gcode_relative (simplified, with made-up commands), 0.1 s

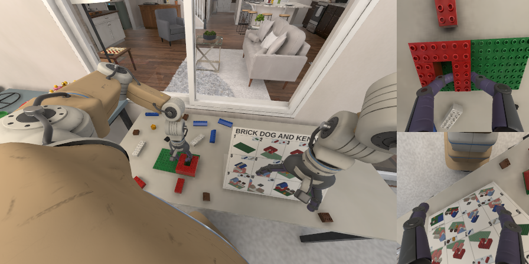R 344 -40 243, 0 0 -100, 0 100 0, 126, tips 0 -74 146, 0 74 147. L 283 349 42, 1 -1 -100, -49 87 -2, 24, tips 0 19 145, 0 -22 145. Base. Head 42 48. Camera 79 54 639, 50 45 -75, 67 -74 0

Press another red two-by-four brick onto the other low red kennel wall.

T2 G91 G1 X0.0 Y0.0 Z0.0 A0.0 B0.0 C0.0 S9.9
